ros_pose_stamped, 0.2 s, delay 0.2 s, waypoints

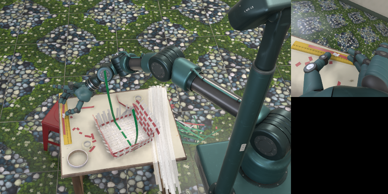R 549 677 57, -11 78 -62, 94 28 19, 46, tips 0 -34 145, 35 101 131, 12 31 147, -12 31 147, -35 102 130. Camera -636 563 1339, 67 -14 -73, -18 -98 2
pose: {position: {x: 0.5494, y: 0.6772, z: 0.0572}, orientation: {x: -0.505, y: -0.745, z: -0.324, w: 0.290}}
gripper: {position: 0.0464}
thumb: {thumb_x: 0.0000, thumb_y: -0.0338, thumb_z: 0.1449}
index: {index_x: 0.0345, index_y: 0.1011, index_z: 0.1306}
middle: {middle_x: 0.0115, middle_y: 0.0307, middle_z: 0.1468}
ring: {ring_x: -0.0115, ring_y: 0.0309, ring_z: 0.1471}
little: {little_x: -0.0345, little_y: 0.1022, little_z: 0.1296}

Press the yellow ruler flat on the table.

pose: {position: {x: 0.5764, y: 0.6476, z: 0.1350}, orientation: {x: -0.506, y: -0.746, z: -0.320, w: 0.291}}
gripper: {position: 0.0549}
thumb: {thumb_x: 0.0000, thumb_y: -0.0389, thumb_z: 0.1448}
index: {index_x: 0.0345, index_y: 0.1030, index_z: 0.1292}
middle: {middle_x: 0.0115, middle_y: 0.0364, middle_z: 0.1468}
ring: {ring_x: -0.0115, ring_y: 0.0361, ring_z: 0.1471}
little: {little_x: -0.0345, little_y: 0.1025, little_z: 0.1295}
